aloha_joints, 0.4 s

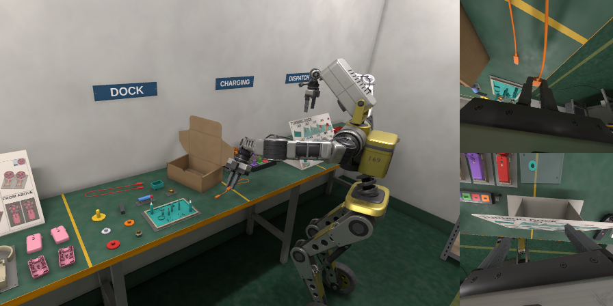R joints -14 129 29 98 -51 94 -156, 381 -342 1111, 0 0 -100, 0 -100 0, 110. L joints 101 54 -117 100 -111 91 -49, 462 388 860, 6 51 -86, -99 11 -1, 16. Torso joints 348. Base. Camera -134 1325 1507, 50 -77 -40, -83 -56 5
[1.763, 0.950, -2.037, 1.741, -1.939, 1.589, -0.852, 0.15, -0.240, 2.258, 0.503, 1.712, -0.885, 1.636, -2.716, 1.00, 0.348, 0.000, 0.000, 0.000]

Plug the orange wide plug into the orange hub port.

[1.910, 0.979, -1.862, 1.813, -1.601, 1.770, -0.691, 0.00, -0.240, 2.258, 0.503, 1.713, -0.885, 1.635, -2.716, 1.00, 0.348, 0.000, 0.000, 0.000]
